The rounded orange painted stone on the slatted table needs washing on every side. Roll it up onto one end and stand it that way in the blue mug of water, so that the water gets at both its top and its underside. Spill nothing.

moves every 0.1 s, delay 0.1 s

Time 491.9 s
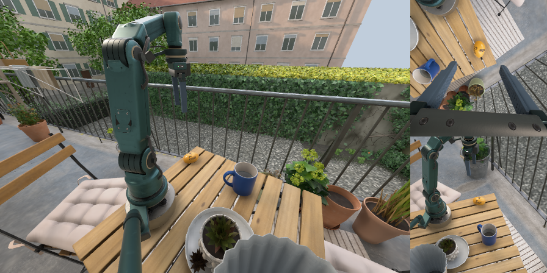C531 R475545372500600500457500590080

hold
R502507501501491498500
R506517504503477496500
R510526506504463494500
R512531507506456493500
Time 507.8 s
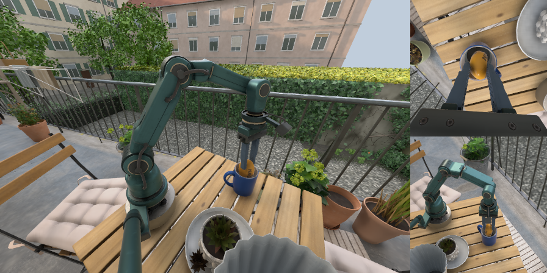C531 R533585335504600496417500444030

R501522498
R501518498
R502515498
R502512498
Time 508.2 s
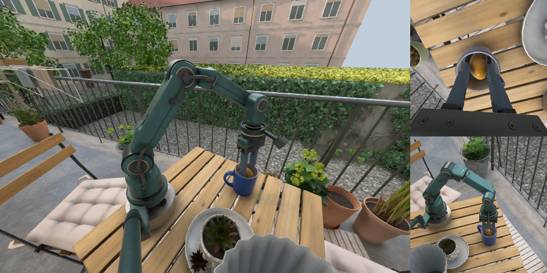C531 R534592335504600496417500445030

R502509498
R502507498
hold
hold
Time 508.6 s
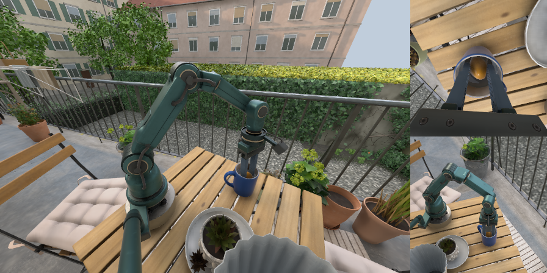C531 R534595334503600496417500445030

hold
R500500499500500499510
R500500499500500499503
R500499500500500500500
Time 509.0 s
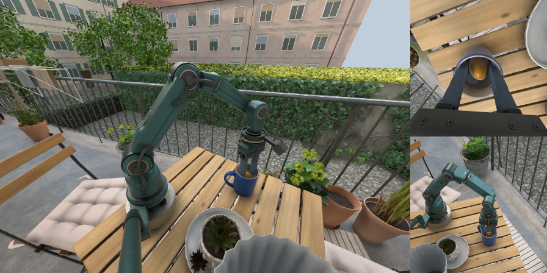C531 R534595334504600496417501445033

R499495500498501504500
R498490500495503508500
R498490500492505512500
R499493500489507514500
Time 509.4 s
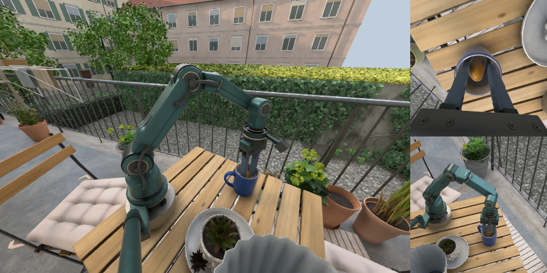C531 R534592334496600491415492447033

R499495500487507516500
R498496500487507516493
R497497500490504512500
R495497500494501508494
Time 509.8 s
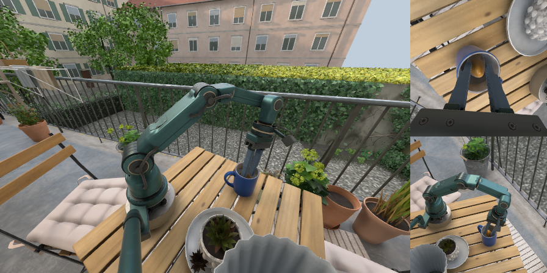C531 R533591334477595477415469457026

R493498500497499506500
R492499499498499505496
R494496499
R497492500
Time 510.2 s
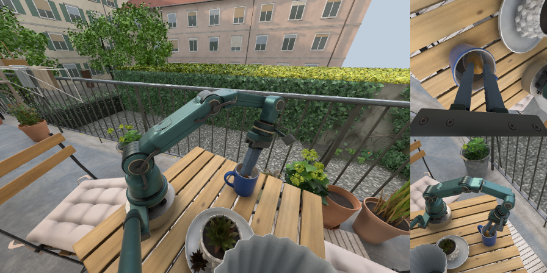C531 R531590334471592474418462457016

R500485500
R501479501
R502469503504499494500
R502459506508499488540
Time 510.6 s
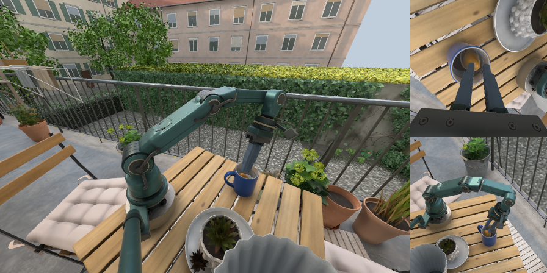C531 R531583334472593475418464457016

R501455510512500483540
R500457512512500482540
R499471510509500487535
R499486506505500493500
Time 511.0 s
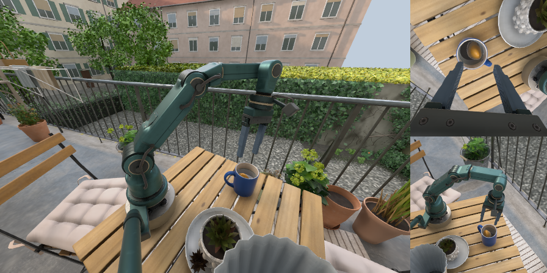C531 R531568338492599488413487453080

hold
hold
hold
hold
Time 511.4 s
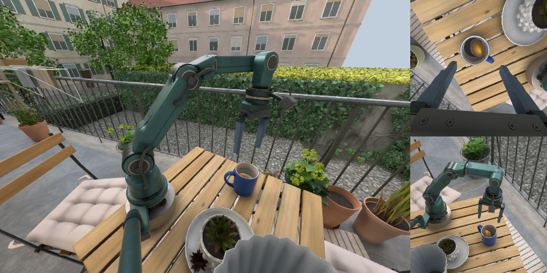C531 R531567338494599489412490453080

hold
hold
hold
hold
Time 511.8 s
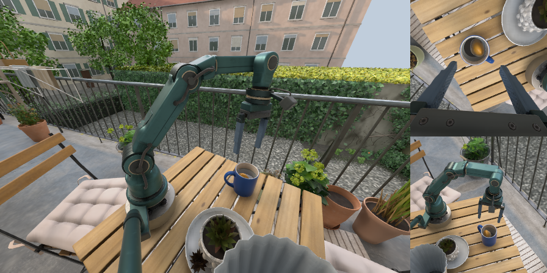C531 R531568338494599489412490453080

hold
hold
hold
hold
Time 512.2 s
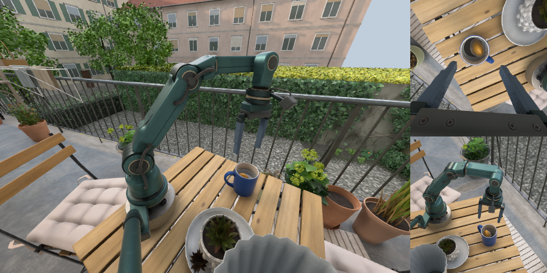C531 R531568338494599489412490453080

hold
hold
hold
hold
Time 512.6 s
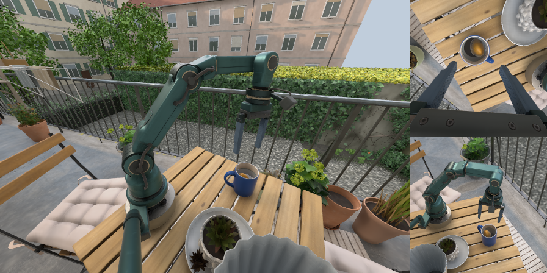C531 R531568338494599489412490453080

hold
hold
hold
hold
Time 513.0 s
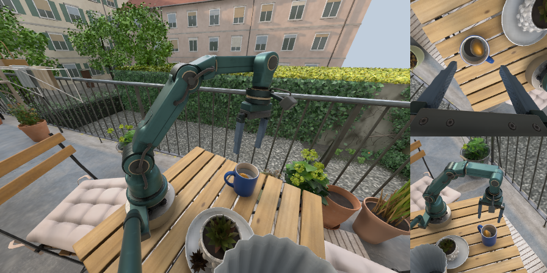C531 R531568338494599489412490453080

done
